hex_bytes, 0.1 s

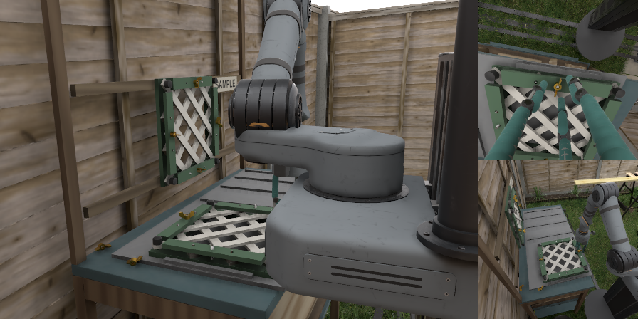R 128 397 985, 0 100 0, 48 0 -88, 48. Base. Camera 476, 0 22 98, 100 1 0

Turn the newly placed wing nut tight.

800803825800800800BA4800800800
